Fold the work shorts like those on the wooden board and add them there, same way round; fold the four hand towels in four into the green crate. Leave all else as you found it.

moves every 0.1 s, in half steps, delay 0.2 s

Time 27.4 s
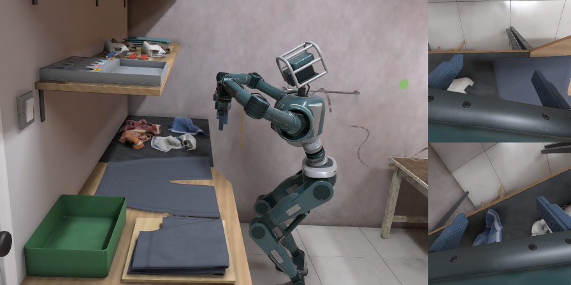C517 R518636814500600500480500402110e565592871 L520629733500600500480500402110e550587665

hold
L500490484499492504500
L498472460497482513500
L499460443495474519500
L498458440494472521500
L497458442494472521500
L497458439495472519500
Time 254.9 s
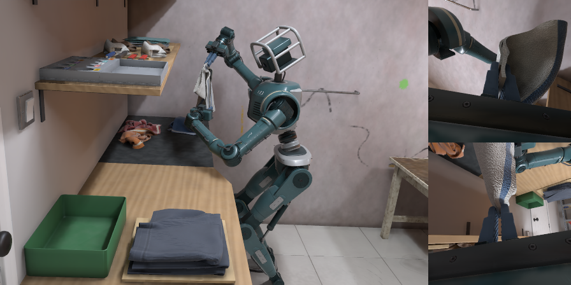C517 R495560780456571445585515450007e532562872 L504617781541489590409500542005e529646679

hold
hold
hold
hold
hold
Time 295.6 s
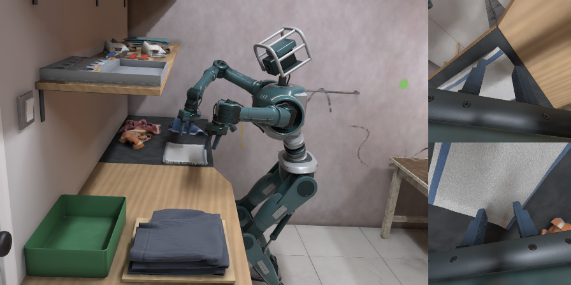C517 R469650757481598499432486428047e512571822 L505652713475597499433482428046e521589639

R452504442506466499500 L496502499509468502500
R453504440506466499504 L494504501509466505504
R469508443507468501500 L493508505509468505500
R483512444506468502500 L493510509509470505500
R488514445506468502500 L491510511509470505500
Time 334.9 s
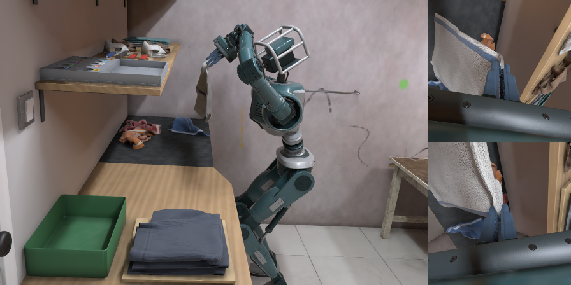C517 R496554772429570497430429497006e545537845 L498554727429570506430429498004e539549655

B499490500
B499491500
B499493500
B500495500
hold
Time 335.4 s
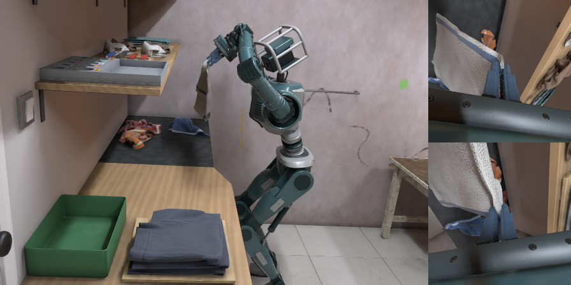C517 R496554778429570497430429497006e546537851 L498554733429570506430429498004e540549661

B500499500
hold
hold
hold
hold
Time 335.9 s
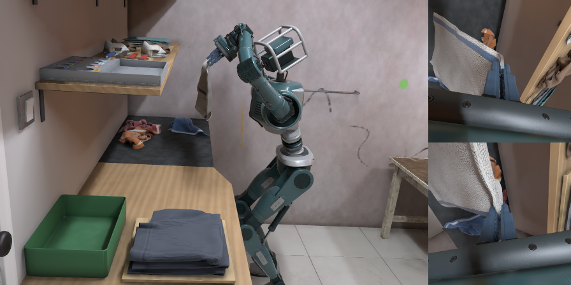C517 R497554779429570497430429497006e546537852 L498554734429570506430429498004e540549663

R500500500500500500500 L500500500500500500500
hold
hold
hold
hold
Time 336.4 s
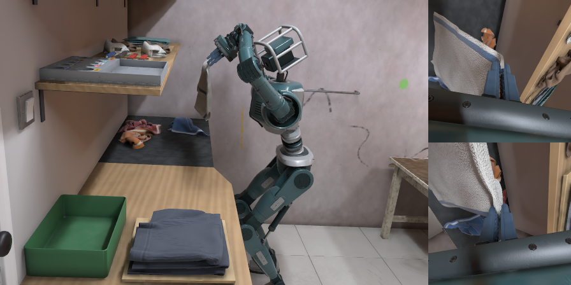C517 R497554779429570497430429497006e546537852 L498554734428570507430428498004e540549663

hold
hold
hold
hold
hold
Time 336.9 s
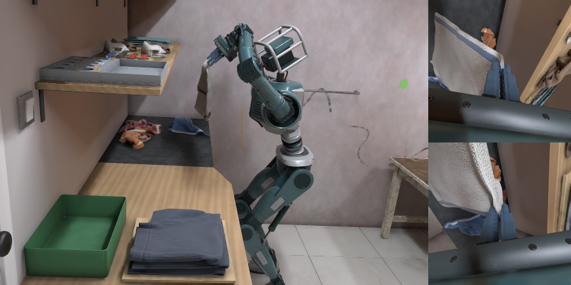C517 R497554779429570497430428497006e546537852 L498554734428570507430428498004e540549663

hold
hold
hold
hold
R499502502504500498500 L498524499512504494500
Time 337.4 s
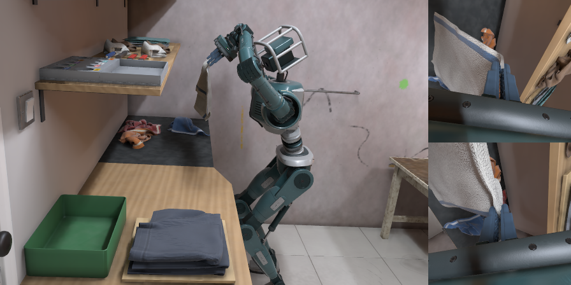C517 R497554779429570497430428497006e546537852 L498554734428570507430428498004e540549663

R499506502 L500550500524508489500
R497508498507502498500 L499560502531508486500
R497506500507502498500 L499558507531508486500
R498504503506500499500 L500556513531508486500
R498506503506500499500 L499554517530508485500
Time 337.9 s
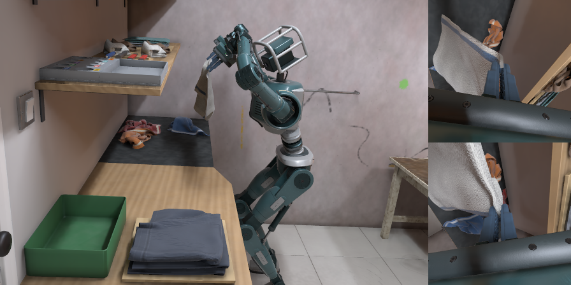C517 R496555779429570499430429495006e545537851 L498562735433572520426433491004e538556656

R499506502507502498500 L498554519530510485500
R499506502507502498500 L500554520531510486500e505554468
R499504502506500499500 L500554523531508486500e507550472
R499504502507500501500 L499552527530508485500
R499506502507502501500 L499550530530510485500
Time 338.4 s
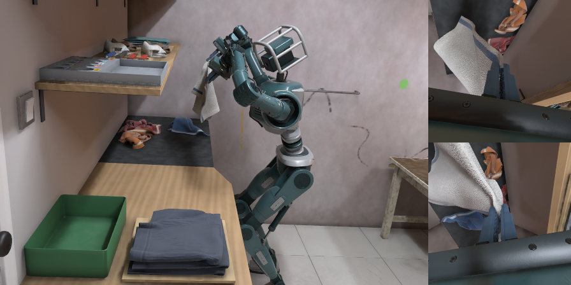C517 R496557780430571504429430492006e545537850 L498577739445569546418447481004e538571647

R499504502507502498500 L498548532532508485500
R499504502507500498500 L498544534531508486500
R499504502506500499500 L500544536531510486500
R499504502506500499500 L499542537531510486500
R497502500506500499500 L499540537530508485500
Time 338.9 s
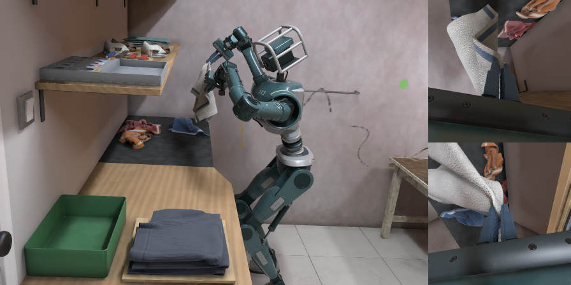C517 R496559780430571508428431488006e544536848 L497589748457559568410464475004e538585643

R497502500506500499500 L499538540530508485500
R499502502507502501500 L498536544531508486500
R499502502507502501500 L498534544531510486500e488546509
R498502499506500499500 L498532544530510485500
R499502502504500501500 L499528547530508485500
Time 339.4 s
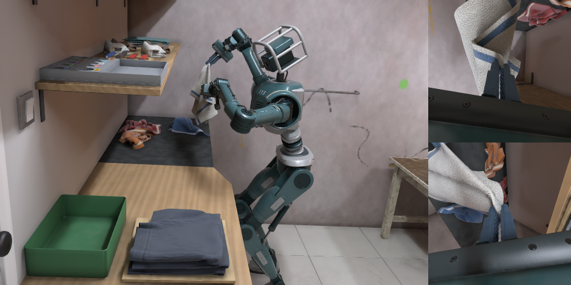C517 R496561780431571513428433485006e544535846 L496598759470541586405483475004e536598643

R499502502504500501500 L498526544527508485500
L499518527517506491500
hold
R503494500500500500500
L502508501
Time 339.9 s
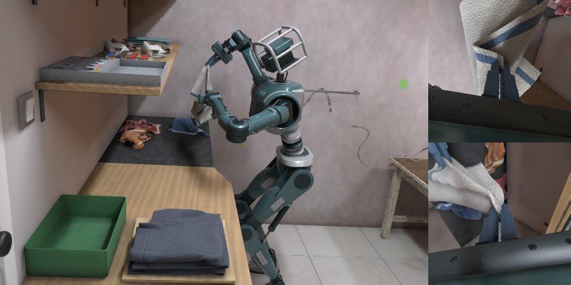C517 R495562781431571516427434482006e543536845 L496603770480520596402499480004e532609648

R501496498
hold
hold
hold
hold
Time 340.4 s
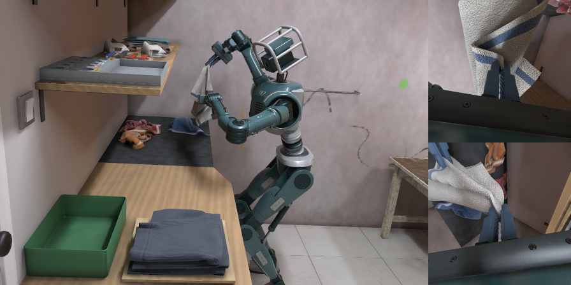C517 R495562780431571517427434482006e543536845 L496603770480520596402499480004e532610648

hold
hold
hold
hold
hold
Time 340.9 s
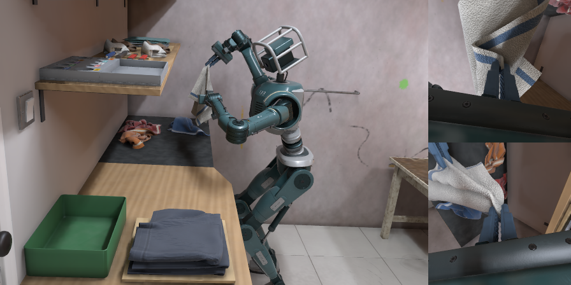C517 R495562780431571517427434482006e543536845 L496603770480520596402499480004e532610648

hold
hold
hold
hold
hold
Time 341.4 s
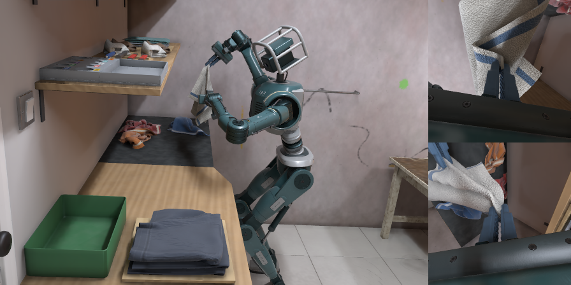C517 R495562780431571517427434482006e543536845 L496603770480520596402499480004e532610648

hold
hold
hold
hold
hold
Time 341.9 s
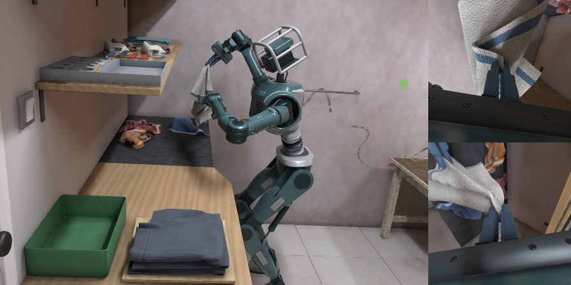C517 R495562780431571517427434482006e543536845 L496603770480520596402499480004e532610648

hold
R502498501 L501508498494500498500
R503502505497500498500 L502500491484498500500
R507508511495500493500 L503494480473498502500
R509512515493502492500 L505494474468498503500
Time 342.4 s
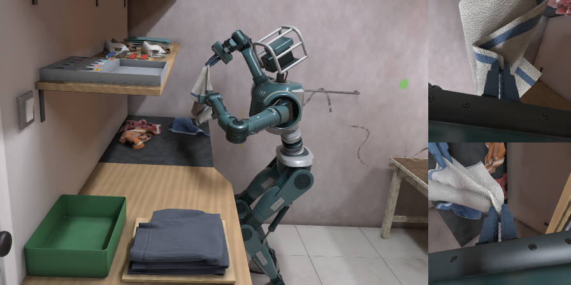C517 R495562781432571516427434482006e543536845 L496603769480522595402498479004e531609648

R507516513495502491500 L507496472469498504500
R506518512495500491500 L507496472469496504500
R505516514496500492500 L508494473469496504500
R506516515496500492500e502504520 L508490476468498505500e498450503
R507516513495502491500 L507488478468498505500
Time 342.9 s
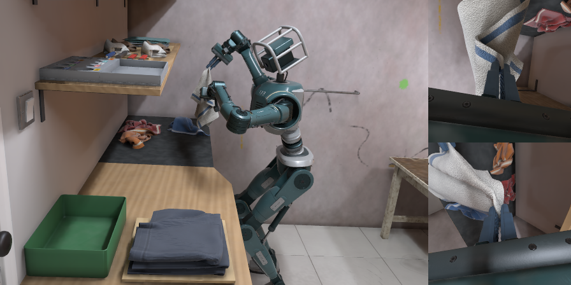C517 R497566784437576513423438486006e543538849 L497602762475547585403488478004e532598646

R507516513493502492500 L507486478468498505500
R507516513495500491500 L506486479469498507500
R507514513495500491500 L506482482469496507500
R507514513495502491500 L508480483469496507500
R507516513495502491500 L507478485469498504500
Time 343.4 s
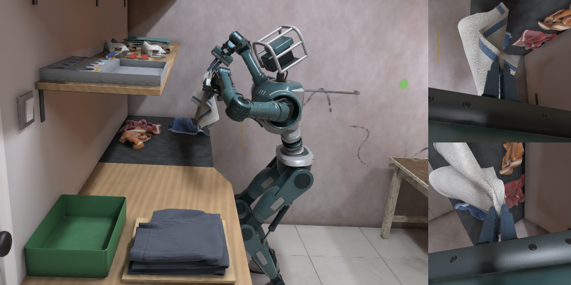C517 R499570788443581509418444489006e543541855 L500598756470568567405477481004e531586648

R506516512493500492500 L505478487469498504500
R505516514495500493500 L507476491469496507500
R506516515495502491500 L507474491469496507500
R507516513495502491500 L506474492468498505500
R506514512495500491500 L507472495468498505500e500442543
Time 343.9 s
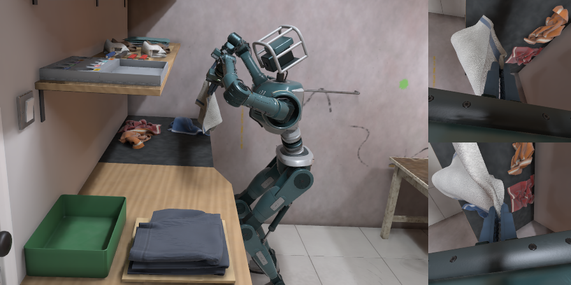C517 R500575791448586505414449493006e543544860 L502592752465582544407467486004e528573656

R506514512493500492500 L507470498469496507500
R507514513493502492500 L507470501469496507500
R507516513496502492500 L505470504469498507500
R506520512496500492500 L505476504471498505500
R504542508496500492500 L503514502482498501500
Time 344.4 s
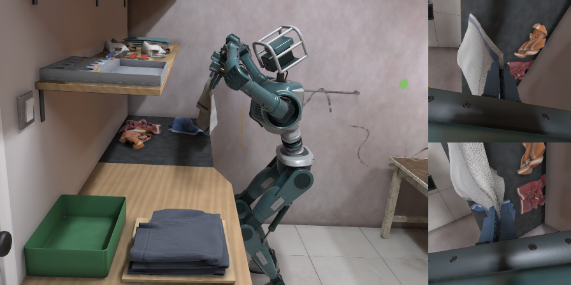C517 R502579795455589500411455496006e543549865 L503584751459590518409460494004e528558668

R502566504499500492500 L502558501494500495500
R500580500501500493500e489522511 L498580499501500493500e483530489
R496580499501500493500e488520509 L494580498501500493500e484532488
R472574501501500493500 L473574499e481536492
R447570499501500493500 L446570498501500496500e477544494
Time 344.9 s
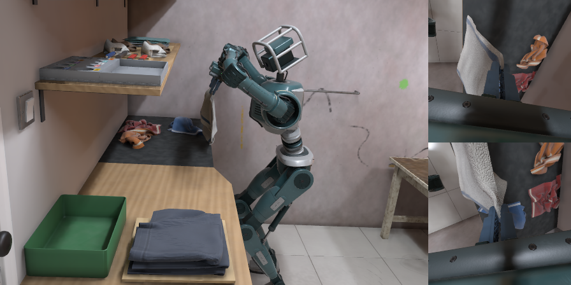C517 R502594796461592499408461497006e541554869 L504594752461592507408461497004e526557674

R433568498499500494500 L431570497501500496500e477546497
R431566497500500497500 L432568495501502496500e478544498
R436562498501500496500 L437562496499502494500
R437558499499500494500 L437558496499500494500
R437556499499500494500 L437558496499500494500
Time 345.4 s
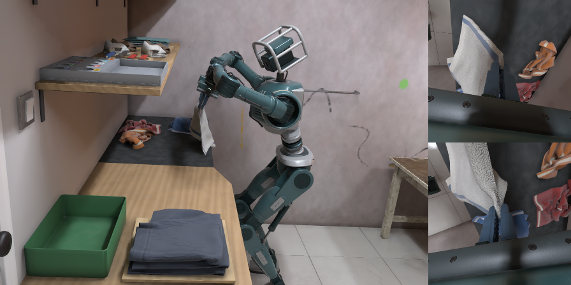C517 R487613796466594499406466497006e533561867 L489613751466594508406466497004e520568673

R438556498501500496500 L438556498501500496500
R438556498502500494500 L438556498501500496500
R438556498501500493500 L437556496499500494500
R443556498499500494500 L441556497499500494500
R447556499499500494500 L448556498499500494500e487532520
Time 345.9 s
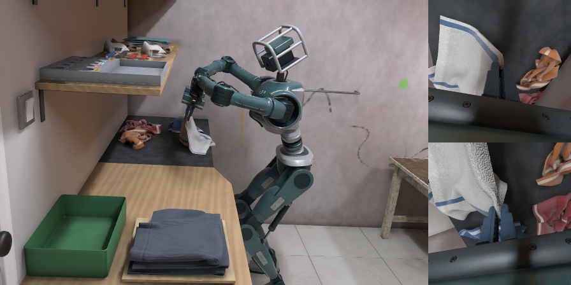C517 R471629795472596500404472497006e523569862 L472629751471595508404471497004e515579676

R448556498499500494500 L450556496501500496500e487528523
R448556498501500496500 L448556498502500494500e487528526
R450556499501500496500e473526466 L448556498501500493500
R450554499501500493500 L451556497499500494500
R454552500501500493500 L454554497499500494500
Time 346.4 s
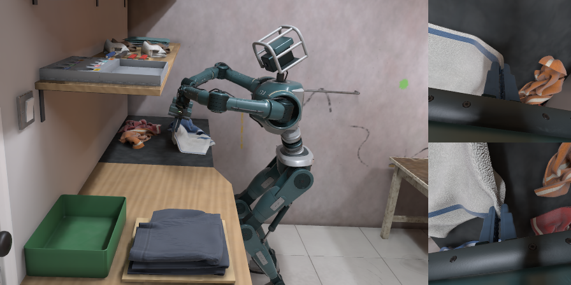C517 R457645795477597500403477497006e515578854 L458645751477597508403477497004e511587682

R460552499501500493500 L460552496501500493500
R460550499499500492500 L461550498500500490500
R463546499499500492500 L464546497500500490500
R477528500501500496500 L477528497
R493508499 L491508498
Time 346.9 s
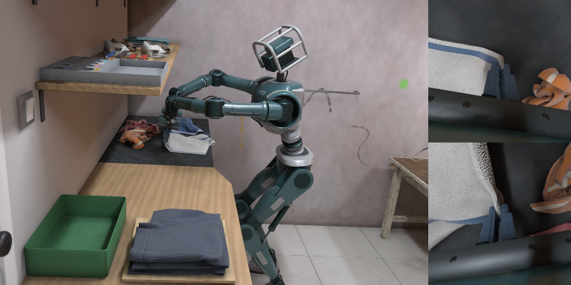C517 R445659795485599499401485497006e509587845 L446659750485598508401485497004e508597691

hold
L500500500
R499500502500500500510 L500502500501500498510
R500498500500500500505 L500500500501500498507
R498498499501500498510 L498498499500500500511
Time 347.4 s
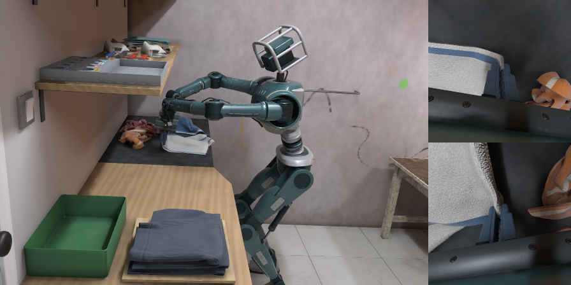C517 R443662795486599499401486497007e507590842 L444662750485599508401486497006e508600695

R498498499 L499496502
hold
hold
hold
hold
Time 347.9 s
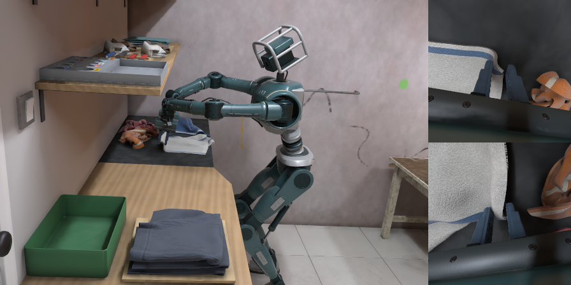C517 R443661795486599500401486497022e507590841 L444661750486599508401486497022e508600695

R500500500500500500511 L498500499500500500511
R498498499
hold
hold
R499496502500500500507 L500494500500500500506
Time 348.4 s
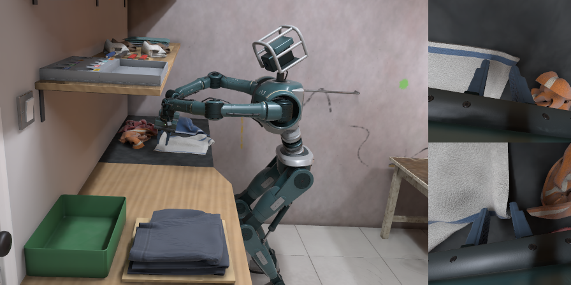C517 R443661794486599500401486497033e507590841 L444661750486599508401486497033e508600695

R492474504500496500500 L497472498500496500500
R485452503500492500500 L501452493501490498500
R489460494502482501500 L521460486502480497500
R498484483504474501500 L544482479504470495500
R502496478506472502500 L555492475505466494500e514486437
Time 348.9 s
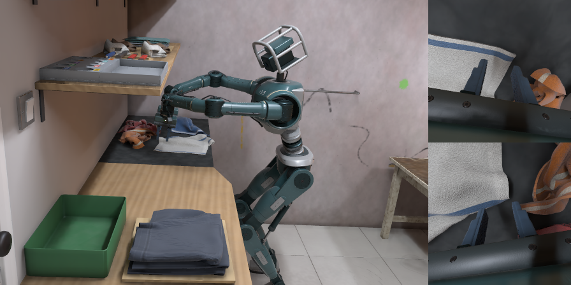C517 R441655795486599499401486492040e507588841 L445655749486599508401486492039e508597694

R502496478505470504500 L557494476505466494500e517486440
R504496478503470502500 L557494476505466494500e518484445
R503496480504470501500 L557496476506464492503
R502494478506470502500 L555492475506464492500
R502496478505470504500 L558494474506466492500
